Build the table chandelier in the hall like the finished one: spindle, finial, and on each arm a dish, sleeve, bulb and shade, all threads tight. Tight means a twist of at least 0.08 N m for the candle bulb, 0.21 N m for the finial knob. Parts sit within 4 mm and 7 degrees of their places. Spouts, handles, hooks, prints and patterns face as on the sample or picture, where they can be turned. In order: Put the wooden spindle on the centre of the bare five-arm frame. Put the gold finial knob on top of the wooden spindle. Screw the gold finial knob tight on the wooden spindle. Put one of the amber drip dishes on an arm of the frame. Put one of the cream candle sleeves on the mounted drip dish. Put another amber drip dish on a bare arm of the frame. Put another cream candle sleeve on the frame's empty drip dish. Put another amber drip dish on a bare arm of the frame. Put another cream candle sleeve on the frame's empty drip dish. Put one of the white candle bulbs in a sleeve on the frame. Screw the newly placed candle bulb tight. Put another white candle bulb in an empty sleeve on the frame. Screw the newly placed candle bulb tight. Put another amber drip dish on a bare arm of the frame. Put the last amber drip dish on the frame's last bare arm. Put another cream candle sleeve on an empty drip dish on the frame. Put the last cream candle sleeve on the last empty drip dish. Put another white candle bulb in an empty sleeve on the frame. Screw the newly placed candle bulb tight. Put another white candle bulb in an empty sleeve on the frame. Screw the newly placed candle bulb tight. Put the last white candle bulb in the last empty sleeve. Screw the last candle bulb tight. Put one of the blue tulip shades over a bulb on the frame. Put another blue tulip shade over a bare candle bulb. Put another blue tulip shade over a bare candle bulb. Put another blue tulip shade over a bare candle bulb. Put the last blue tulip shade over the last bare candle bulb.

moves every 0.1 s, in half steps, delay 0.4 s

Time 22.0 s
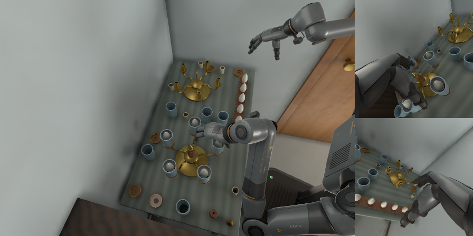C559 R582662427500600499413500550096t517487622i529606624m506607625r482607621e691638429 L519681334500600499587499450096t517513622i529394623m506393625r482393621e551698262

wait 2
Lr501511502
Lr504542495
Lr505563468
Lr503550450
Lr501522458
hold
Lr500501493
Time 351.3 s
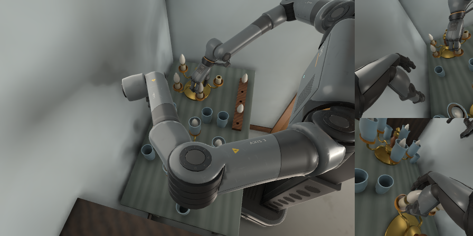C559 R512709421500600501433501426043t516516623i526576625m506576624r487540566e607627459 L456662373500600500520500402076t516500624i528407625m506407625r487460567e499586274

R499498498499398498500
R499498498501398498500
R499498498501396498500e413492446
R499498498501396498500
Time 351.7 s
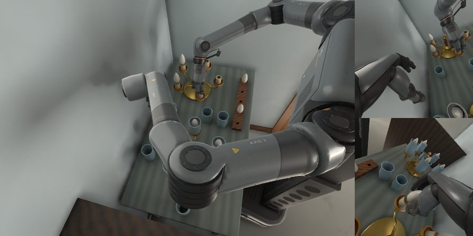C559 R512708421499600500500500400043t516516623i526576625m506576624r487540566e591630453 L456662373500600500520500402076t516500624i528407625m506407625r487460567e499586274

R499498498501396498500
R499498498501398498500
R500498500504412499500e463488471
R500498500504428499500
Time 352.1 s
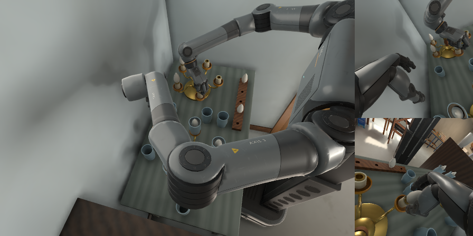C559 R511708421499600499570500428043t516516623i526576625m506576624r487540566e574629442 L456662373500600500520500402076t516500624i528407625m506407625r487460567e499586274

R500498500501456498500
hold
hold
R501500502500504500500t501502500i500499500m500499500
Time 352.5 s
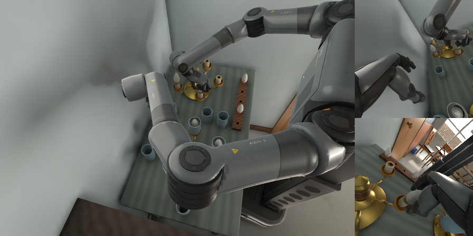C559 R511708421499600500600501491043t516516623i526576625m506576624r487540566e566627436 L456662373500600500520500402076t516500624i528407625m506407625r487460567e499586274

R502500499500506500500t501507500i499493500m500494500
R502500499500508500500t500512500i499488500m500489500
R500500500501512502500t500511500i499489500m500489500
R500500500501530502500t500501500i500500499m500501500
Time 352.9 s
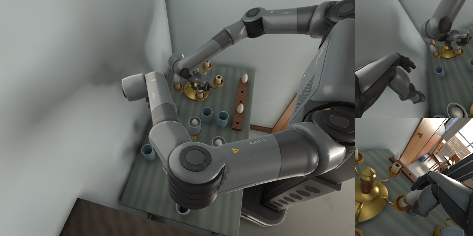C559 R511708421500600500600500492042t517517623i526576625m506575624r487540566e565627435 L456662373500600500520500402076t516500624i528407625m506407625r487460567e499586274

R500500500500554500500t501505499i500499499m500501499r500500498
R500500500498578501500t502509497i500497498m500499498r500500497
R502500501498594501500t502507498i500497499m500498499r500500497e540506536
R504500499500600500500t501509498i499494499m500496499r500500497
